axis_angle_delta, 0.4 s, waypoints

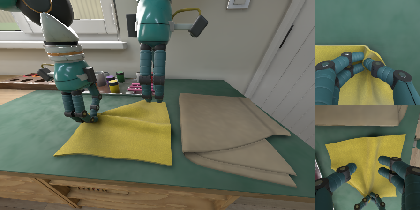R 417 5 111, 0 1 -100, -100 8 0, 38, tips 0 -28 146, 12 27 147, -12 27 147. L 435 185 24, 0 0 -100, 99 -10 0, 0, tips 0 2 141, 12 -14 144, -12 -12 145. Base. Head 0 33. Camera 197 0 213, 84 0 -55, 0 -100 0

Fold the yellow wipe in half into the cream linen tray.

right position: 0.0 0.5 0.0; rotation: 0.10 -0.93 0.36 0.8; thumb: 0.0 0.0 0.0; index: 0.0 0.1 0.0; middle: 0.0 0.0 0.1
left position: 0.1 0.6 -0.2; rotation: -0.02 -0.16 0.99 0.7; thumb: 0.0 -2.2 -1.5; index: 0.0 1.5 -0.6; middle: 0.0 2.2 -1.1
base: -0.1 0.0 0.0
head: 0.7 0.0
